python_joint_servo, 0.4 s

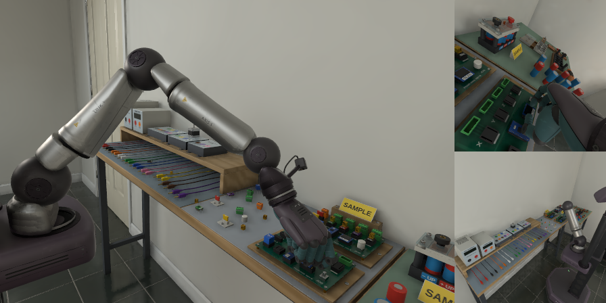R joints 17 42 -45 89 14 27 37, 432 -474 29, 11 -1 -99, -1 -100 1, 8, tips 18 31 106, 18 63 108, 7 44 64, -10 42 57, -22 41 52. Torso joints 536. Base. Camera -24 -720 375, 65 72 -24, 75 -66 6
arm.servo_j([0.295, 0.731, -0.779, 1.546, 0.243, 0.469, 0.641])
arm.gripper.move(0.008)
arm.move_thumb(0.018, 0.031, 0.106)
arm.move_index(0.018, 0.063, 0.108)
arm.move_middle(0.007, 0.044, 0.064)
arm.move_ring(-0.010, 0.042, 0.057)
arm.move_little(-0.022, 0.041, 0.052)
torso.move(0.536)
base.move(0.000, 0.000, 0.000)

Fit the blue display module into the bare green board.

arm.servo_j([0.298, 0.741, -0.773, 1.550, 0.246, 0.460, 0.641])
arm.gripper.move(0.000)
arm.move_thumb(0.018, 0.034, 0.105)
arm.move_index(0.019, 0.059, 0.106)
arm.move_middle(0.007, 0.044, 0.065)
arm.move_little(-0.021, 0.041, 0.052)
